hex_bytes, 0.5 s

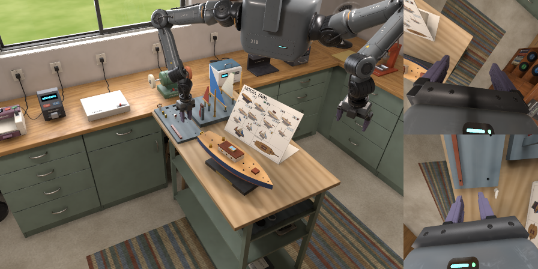R -86 1086 1570, 0 100 0, 83 0 55, 35. L 606 778 1103, 20 94 28, 77 3 -64, 94. Base. Camera 1237, 0 61 79, 100 0 0

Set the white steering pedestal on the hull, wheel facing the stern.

DDF84A92E7FE8018E1A1A800800800800800800000800800800
